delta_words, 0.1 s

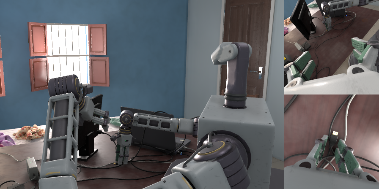R -106 636 1420, -12 99 -6, -39 1 92, 33. L -178 294 941, 15 67 72, 99 -4 -16, 112. Camera 668, 0 19 98, 100 -1 0

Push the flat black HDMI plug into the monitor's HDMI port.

R right 1 down 3 tipaway 0 L right 0 tipaway 0
